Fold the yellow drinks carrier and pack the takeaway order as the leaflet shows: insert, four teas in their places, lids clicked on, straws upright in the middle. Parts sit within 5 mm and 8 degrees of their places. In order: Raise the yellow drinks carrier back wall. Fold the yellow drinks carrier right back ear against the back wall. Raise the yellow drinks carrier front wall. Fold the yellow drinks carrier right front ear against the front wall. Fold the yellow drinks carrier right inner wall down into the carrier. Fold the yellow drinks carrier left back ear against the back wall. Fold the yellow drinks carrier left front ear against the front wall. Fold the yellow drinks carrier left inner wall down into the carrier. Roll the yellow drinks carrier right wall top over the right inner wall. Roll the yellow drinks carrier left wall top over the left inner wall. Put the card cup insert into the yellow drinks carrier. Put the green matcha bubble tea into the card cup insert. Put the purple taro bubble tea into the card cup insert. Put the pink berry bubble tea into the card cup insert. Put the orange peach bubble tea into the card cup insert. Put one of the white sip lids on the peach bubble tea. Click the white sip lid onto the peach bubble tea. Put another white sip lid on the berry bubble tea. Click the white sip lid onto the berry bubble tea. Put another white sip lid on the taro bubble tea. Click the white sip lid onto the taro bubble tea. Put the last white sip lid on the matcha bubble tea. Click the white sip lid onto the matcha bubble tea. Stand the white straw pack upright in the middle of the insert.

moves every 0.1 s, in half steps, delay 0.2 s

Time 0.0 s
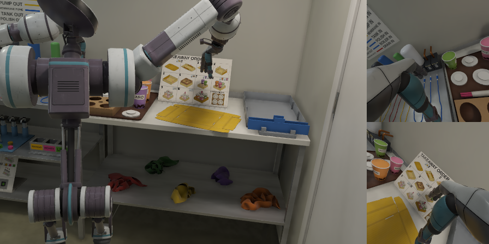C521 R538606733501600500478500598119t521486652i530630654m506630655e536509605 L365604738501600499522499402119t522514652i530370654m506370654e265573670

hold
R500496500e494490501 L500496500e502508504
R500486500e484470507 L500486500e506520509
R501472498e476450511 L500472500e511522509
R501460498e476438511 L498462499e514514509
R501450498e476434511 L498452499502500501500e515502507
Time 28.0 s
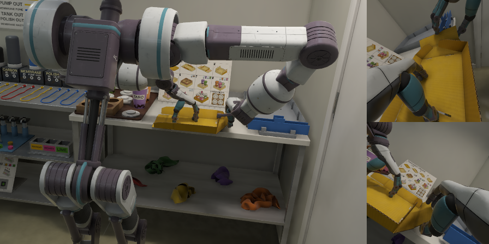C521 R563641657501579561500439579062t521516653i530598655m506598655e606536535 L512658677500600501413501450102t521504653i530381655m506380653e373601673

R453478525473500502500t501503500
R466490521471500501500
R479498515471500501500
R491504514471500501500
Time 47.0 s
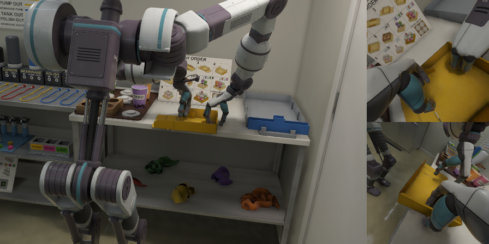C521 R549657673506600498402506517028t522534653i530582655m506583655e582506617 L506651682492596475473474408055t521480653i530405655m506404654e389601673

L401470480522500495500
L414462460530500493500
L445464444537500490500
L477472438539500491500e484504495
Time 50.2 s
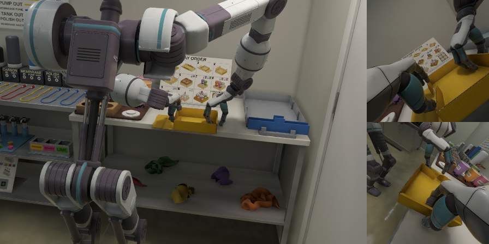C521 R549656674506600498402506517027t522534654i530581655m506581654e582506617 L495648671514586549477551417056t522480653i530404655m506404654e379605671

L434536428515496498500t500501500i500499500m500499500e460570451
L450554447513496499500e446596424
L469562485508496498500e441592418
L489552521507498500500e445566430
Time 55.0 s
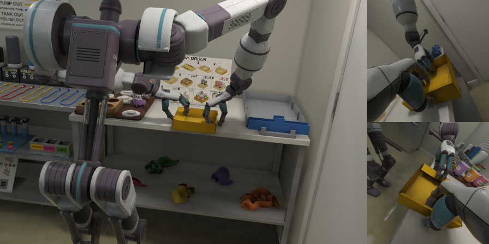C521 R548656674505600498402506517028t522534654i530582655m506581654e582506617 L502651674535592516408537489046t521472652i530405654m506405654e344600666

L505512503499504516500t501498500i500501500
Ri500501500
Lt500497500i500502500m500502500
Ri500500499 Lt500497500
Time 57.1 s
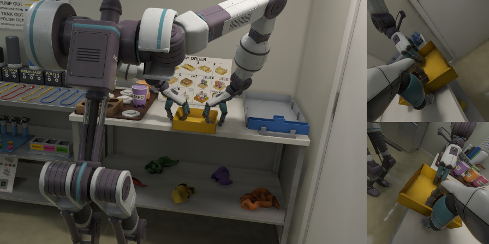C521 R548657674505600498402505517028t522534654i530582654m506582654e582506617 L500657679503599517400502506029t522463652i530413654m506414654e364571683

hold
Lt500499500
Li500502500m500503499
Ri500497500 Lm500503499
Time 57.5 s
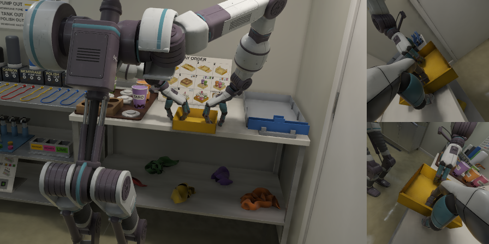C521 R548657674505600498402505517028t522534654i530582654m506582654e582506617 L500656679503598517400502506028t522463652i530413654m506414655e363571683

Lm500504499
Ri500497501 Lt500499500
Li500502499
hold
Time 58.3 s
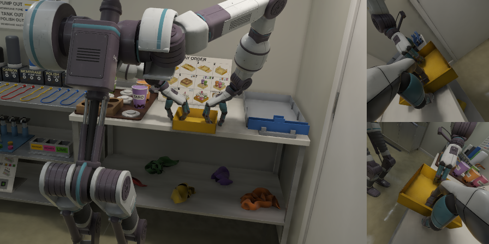C521 R548656674505600498402505517028t522534654i530582655m506582654e582506617 L500656679503599517400502506024t522461652i530416654m506416655e363571683

hold
hold
Lm500503499
Ri500498499
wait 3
L501502503
hold
Ri500497500
hold
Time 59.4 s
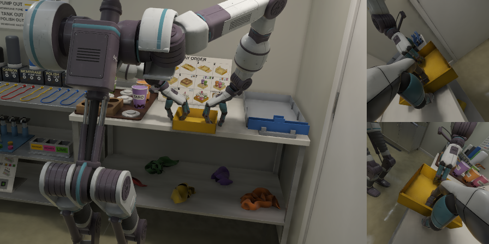C521 R548657674505600498402505517028t522534654i530582654m506582654e582506617 L500656679503599517400502506024t522461652i530416654m505416654e363571683

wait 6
Ri500496500
hold
hold
Lt500499500i500501500
Ri500497500 Lt500498500i500502500m500503499
Lt500497499m500504499
Lt500496499i500503499
Lt500495499i500504499m500505499
hold
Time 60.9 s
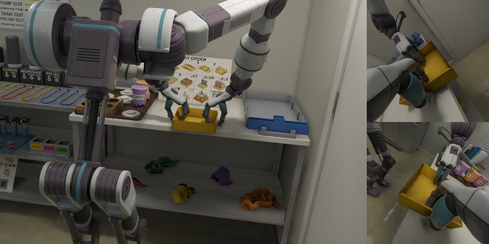C521 R548657674505600498402505517028t522534654i530582655m506582654e582506617 L500656679503599517400502506022t522459652i530417654m505417654e363571683

Lt500496499i500504499
Lt500495499i500504500m501505499
L503502502t500498500i500502500m500502500
L503504502t500501500i500499500m500499500
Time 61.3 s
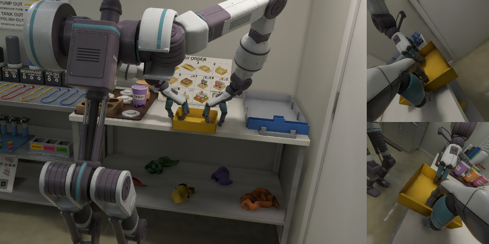C521 R548657674505600498402505517028t522534654i530582655m506582654e582506617 L500656679503599517400502506016t522455651i530419653m505419654e363571683

Lt500494499i500505499m500504499
Lt502482494i500512497m501508497
L503504502t502476491i500517495m501511496
Lt503473488i500518494m501511496
Lt504469486i500519493m500511496
Lt504466483i499521492m500512495
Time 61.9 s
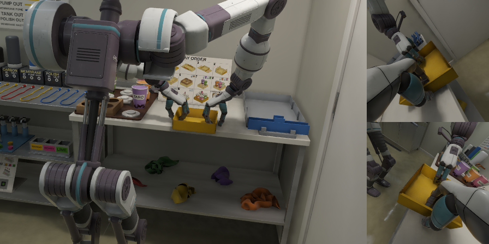C521 R548657674505600498402505517028t522534654i530581655m506582654e582506617 L500656679503598517400502506012t522454651i530422653m506421654e363571683

hold
Lt503471486m500512496
Ri501503502 Lt504472486i500518493m501511496
hold
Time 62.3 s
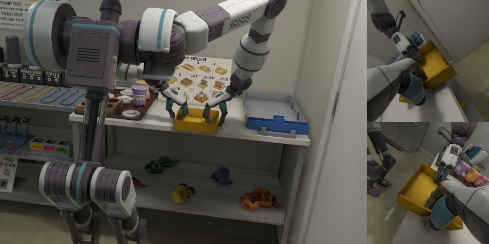C521 R548657673506600498402506517025t522534654i530577654m506581654e582506617 L500657679503599517400502506000t523447649i530428652m506425652e363572683

Ri501505501 Lt504469485i500520492m501513495
Ri500506501 Lt504469484i500521491
Ri500507501 Lt503471486i500519492m500513495
Ri500507502 Lt501487495i499509497m500506498
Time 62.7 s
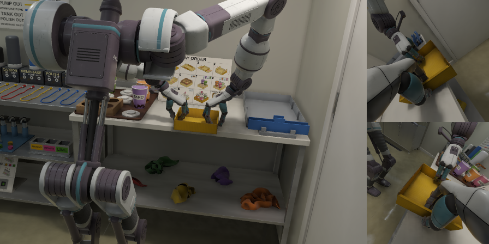C521 R548657674506600498402506517025t522534654i530577654m506582654e581506618 L500657679503599517400502506000t523447650i530427652m506425653e364571683

Ri500508502 Lt499500500i499500500m500500499
Ri500508502 Lt500500499i499499500m500499500
Ri500509502m500499501 Lt500500499
Ri500510502 Lt500500499i500499499m500499499
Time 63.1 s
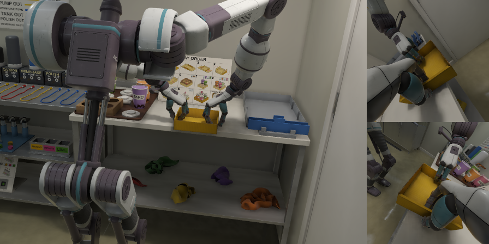C521 R549657673506600498402506517026t522534654i530578654m506582654e582506617 L500656679503598517400502506003t523449650i530427653m506425653e364571683

L502502501t500501500i500498500m500498500
Ri500511502 Lt500506501i500494501m501494500
Lt499513502i500491502m500494501
Ri500512503 Lt499514503m500496501
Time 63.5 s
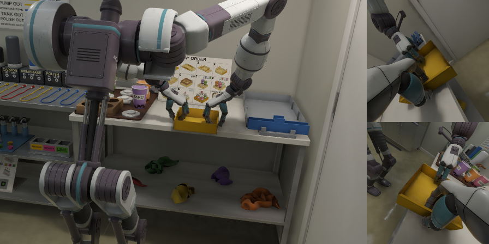C521 R549657673506600499402506517026t522534654i530579654m506582654e582506617 L500657679503599517400502506007t523451650i530424652m506423653e364571683

Ri500512503 Lt499509502i500496501
R503494499i500513503 L502478501m500501500
R503462499 L502446501t500501500i500501500e498460506
R500432500i500509501 L501426503499496502500t500501500i500502500
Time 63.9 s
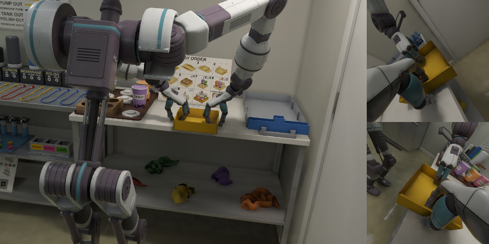C521 R549657673506600499402506517027t522534654i530579654m506582654e582506617 L500656679502599517400501506027t521465653i530416654m506418654e364571683

R498418499501502498500i500495499 L497430498496492502500i500502500
R504440493500512500500i500491498 L493456493492484502500
R511470493500524500500 L493476493488476504500
R520494491497532501500i500495499 L493496493485470505500
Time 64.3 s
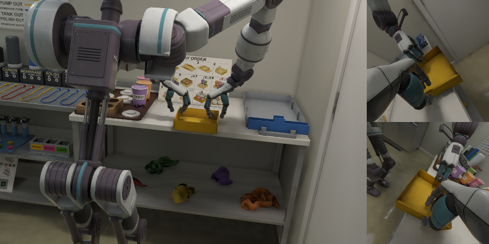C521 R549644673507600499402507518031t522534654i530588656m506581655e580496613 L500643679501599515400501502026t521465653i530418654m506419654e363564684

R520498494497534501500i500498500 L495498497484470507500e503504499
R520496491500534500500 L492498495484470507500
R518494490500534500500 L490492494485470505500
R512496489500526500500 L491496492491476504500
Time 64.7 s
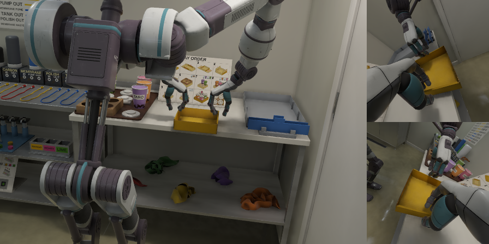C521 R553641672506600496408507539028t522534654i530582655m506581655e581492607 L498641678495600504402496482026t521465653i530418654m506419654e362565683

hold
hold
hold
hold
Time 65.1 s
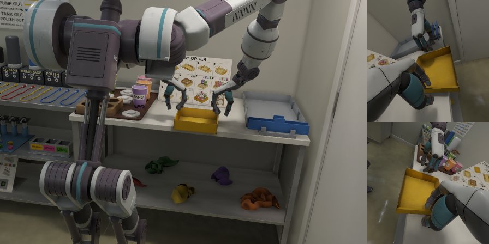C521 R555640670506600496415507552027t522534654i530582655m506581655e584491601 L497640676493600498405493469026t521465653i530418654m506419654e362565683

hold
L499500497
R499498497 L498500496
R499498497 L498500496498500499500
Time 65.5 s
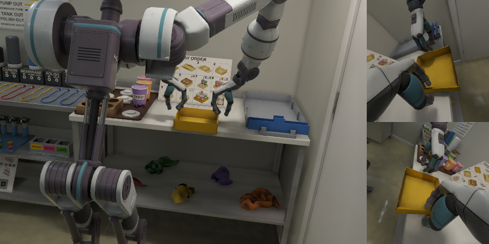C521 R555640670506600496415507552027t522534654i530582655m506581655e584491601 L497640676493600498405493469026t521465653i530418654m506419654e362565683

hold
L500500500
hold
R500502500 L502502501
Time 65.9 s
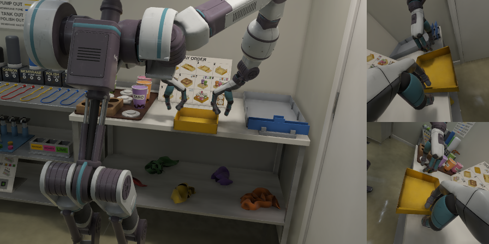C521 R555640670506600496415507552027t522534654i530582655m506581655e584490601 L497640676494600498405493469026t521465653i530418654m506419654e361566683

R500514500 L501514503
R500528500 L500526504
R500534500 L498534503
R500530500 L499530502502500501500e504510500
R501530498m500503501 L500528500
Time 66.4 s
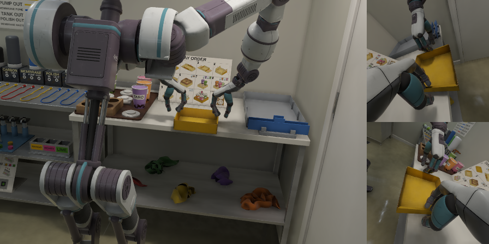C521 R555643670506600496415507552027t522534654i530582655m506581655e584492602 L497643676493600498405493469026t521465653i530418654m506419654e362567683

R502536497500502500500 L500532500m499498501
R505536496m499507504 L500532500m499496503
Rm499510506
Lm500493505
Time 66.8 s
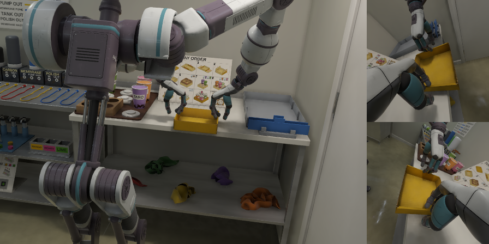C521 R554646670505600498415505553024t522534654i530582655m506575649e586496602 L497646676495600499405495469024t521465653i530418654m506423651e362569683

R510530495m500512508 Lm500491506
Rm500514509 Lm500490507
R510528495m500515509 L497526501m500489507
R508506495m500517510 L499504502m500488507
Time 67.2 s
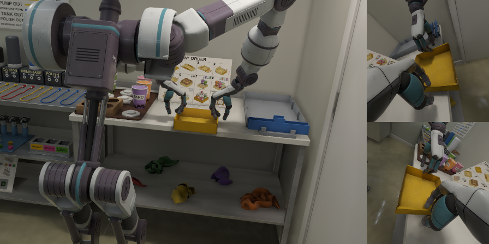C521 R554646670505600499415505553024t522534654i530582655m506575649e587497601 L497646676495600500405496469024t521466653i530418654m506423651e362570683

R504482498494504498500m499518511 L503480502494496506500i500501500m500487507
R486480510494516498500m499519510 L522476509495484504500m500487506
R462488523497528498500m499516506 L545484514496470502500e552498507
R451500528498538499500m500501499 L554498515499462502500m500502499e567510507
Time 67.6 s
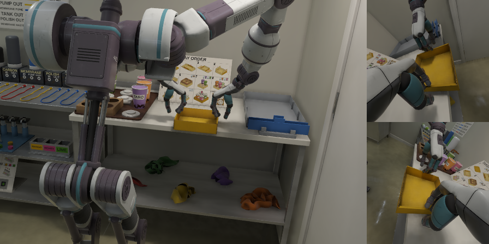C521 R555643670505600498416506555028t522534654i530582655m506584657e586495600 L497643677494600498406494467028t521466653i530418655m506416657e362569683

R450502530500540500500m500493496 L557502519500460500500m500507496e569516503
R461512535500538500500m501490495 L549512527500462500500m500508496
R471522546500536500500m500492496 L540522537502462501500
R486534555500536500500m500495498 L524536553502464501500
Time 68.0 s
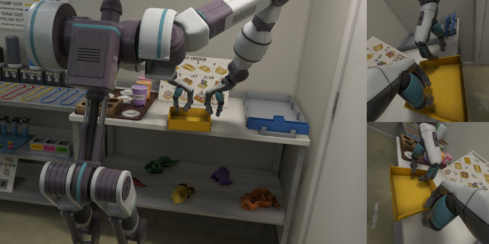C521 R546643675505600495431507572032t522534654i530582655m505590659e584493602 L506643679494600496415492447029t521466653i530419655m506413657e373570684

R502538565500534500500 L513538565503466499500e526526493
R514532568501526498500 L507528571501474498500e517514496
R519520567501516498500 L511512569503484499500e517502499
R520518565500510500500t502502499m501506502 L514506568e516498501
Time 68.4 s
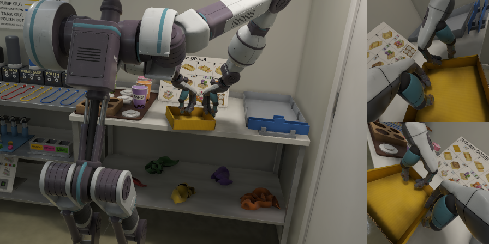C521 R543648687503600493453507588026t520532654i531581655m505576652e584499609 L512649691495600494433492426027t521466653i530419655m506418655e381576683

R522516566t503503499m501507502 L517504570e518496502
R522516559i498500499m501508502 L517504563e516496501
R518516549t504503500m501508503 L514504549e513496501
R514516530498502496500i497499500m501509503 L507502530
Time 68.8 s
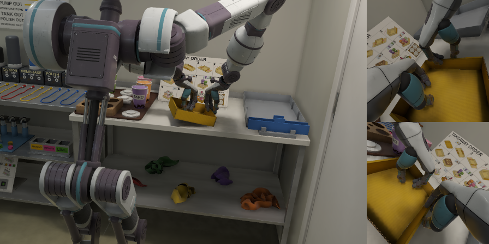C521 R546648700502600495458506590027t519533653i531582655m505577653e581502616 L515650704495600495436492423027t521466653i530419655m506418655e385576683

Rt505502500 L504504512
Ri496497500m502509503
R505516503t506502500i496496499m502509503
hold
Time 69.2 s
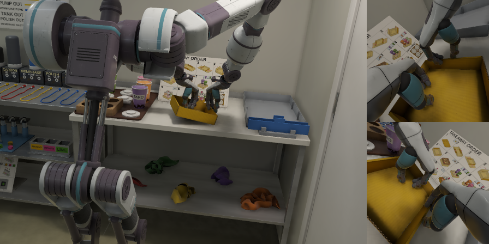C521 R547648705502600495458505591027t519534653i532584655m505579654e578502620 L516649709495600495436493423026t521466653i530419655m506418655e387575683

Ri496495499m502509503
Rt507502500i495495499m502510503 L502504504
Ri495494499 L503506507
Rt508502500
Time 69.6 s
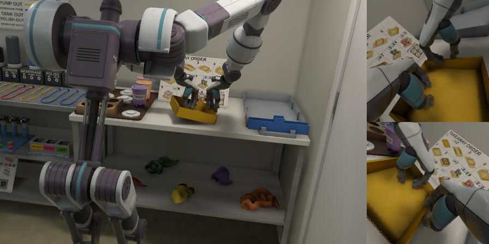C521 R547648705502600495458505591027t519534653i531584655m506580654e578502620 L517650709495600495437493423027t521466653i530419655m506418655e387575683

Ri495493498m502510502
Rt509502500m502510502 L502504504
Ri495492498m502511502
hold
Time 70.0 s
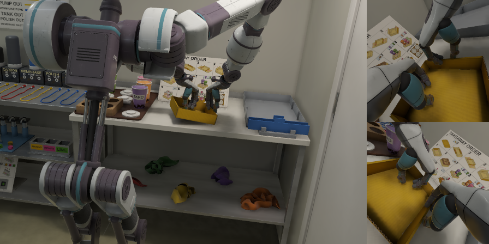C521 R547648705502600495458505590027t519534653i531584655m505580654e578503620 L517650709495600495437493423027t521466653i530419655m506418655e388575683

Rt510501500i495491498m503511503
Ri495490497
Rt510501500m503511503
Rt510501500i495489497m503512503
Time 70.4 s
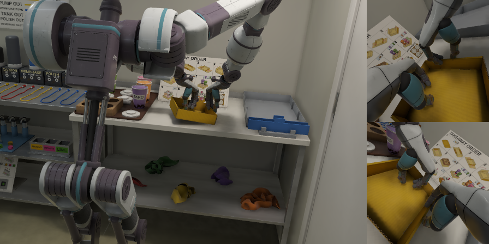C521 R547648705501600495457505590027t520535653i531584655m506581654e578503620 L517650709495600495437493423027t521466653i530419655m506418655e388575683

R509514501t511501500 L503500502
R508490498i495488497m503512504 L503476499
R507458493 L500446496
R506438480497498498500i496486496 L493426496e487458509
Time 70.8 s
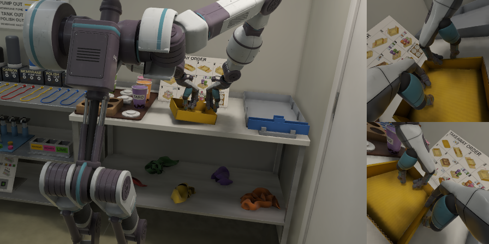C521 R547648705502600495458505590028t521535653i530585655m506581654e578503620 L517650709495600495437493423027t521466653i530419655m506418655e388575683

R510434461498496499500 L484424492t500502500i500498500m500498500e480456509
R523456434500490500500t507499501i497485496 L455436493500502500500t500505500i500494500m500495500e452462508
R537476412502486501500i498485495 L425454488498504499500t500509500i500491500m500492500e420474504
R549492401503482502500t506499501i498484495 L401474487498504499500t500511500i500490500m500490500e393482497
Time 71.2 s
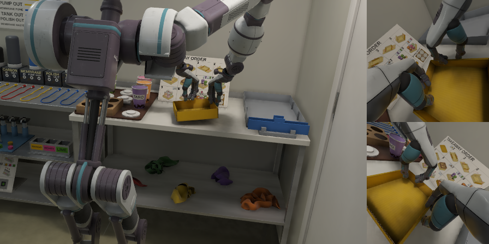C521 R549636700503600495456506590028t524535653i529585656m506582655e575492616 L515635708496600495436493423028t521466653i530418655m506417655e385568685

R548492398502482504500 L391490486500506500500t500511500i500489500m500489500e387490488
R546492397502482504500t505499500i498483494 L386500485500506500500t500511500i500489500m500489500e384496481
R545490398501482503500 L385502484500506500500t500512500i500489500m500489500e385496477
R546492397501482503500t504500500 L385504484498506499500i500492500m500492500e384494470
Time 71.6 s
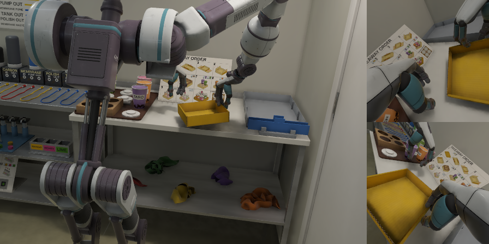C521 R559634680502600498446502584029t524534654i529584655m506582655e585489597 L495630706496600496434495425053t521479653i530405655m506405655e366564684

R547492400501482503500i499483494 L386502485498506499500m500495500e386492463
R532494430501486503500t504501500 L386502485500506500500e387490457
R515500469t504501500i499483494 L387504483500506500500e392492453
Ri498483494 L385504487500506500500e392492446
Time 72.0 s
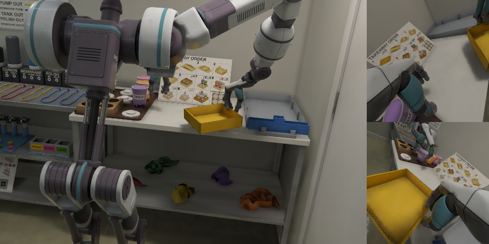C521 R568632660500600501436499577029t523533654i529583655m506581655e591488577 L472630703497600497431496428073t521489653i530395655m506395655e342563678

Rt503502500 L384504488498506499500e394488440
R499500502i498483495 L386504490498506499500e395486434
Ri499482495m502512503 L388504491e400484430
L390510499500506500500e407484427
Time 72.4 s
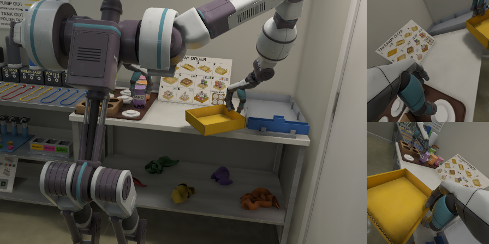C521 R569632659500600501434499576029t522533654i529583654m506581655e591488574 L449631700498600498427497431073t521489653i530395655m506395655e319561667

Rt504503499i499482494 L390518509500506500500
L392526524500506500500
L394530533498506499500
Rt504504500 L396534538498506499500
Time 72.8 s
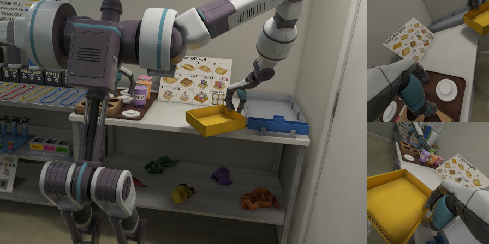C521 R569632658500600500435499576029t522533653i530582655m507581655e591488575 L426633700499600499425498434073t521489653i530395655m506395655e300559652

Rm501513503 L398534538500506500500e456490446
L410528533e464488456
L426522527501504498500e473492464
Rt504505499m501513503 L454518516
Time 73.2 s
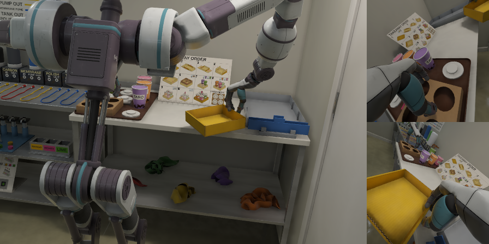C521 R569632658500600500435500576028t521533653i530582655m506581655e591488575 L405639708499600499422499438073t521489653i530395655m506395655e288558639

L479508508500502500500
Rm500513503 L497502501
hold
hold
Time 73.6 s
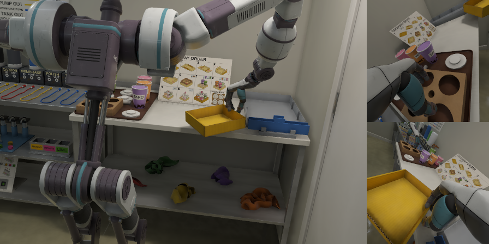C521 R569632658500600500435500576028t521534653i530582655m506582655e591488575 L397642711500600499421500439073t521489653i530395655m506395655e285557634

hold
Rm501509502
Rm502508502 L499498497
Rt504505500
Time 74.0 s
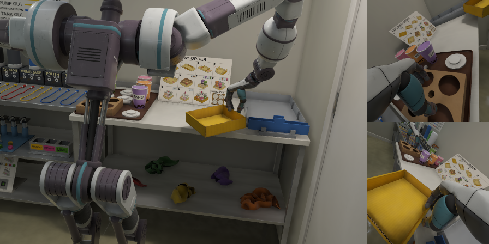C521 R569632658500600500435500576029t521533653i530581654m505585655e591488575 L397642711500600499421499439073t521489653i530395655m506395655e285557634

Rm502507502
Rt504506499m502506501
Ri498484495
Rt505506499m502505501 L500504500
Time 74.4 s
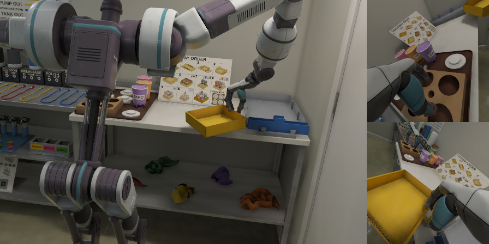C521 R569632658500600500435500576029t521533654i530581654m505585655e591488575 L397642710500600499421499439073t521489653i530395655m506395655e284557634

Rt505506499 L497526501
Rm502505502 L496550502503500499500
R500500500m502504502 L498558503
Rt506507499i499485496 L499548502
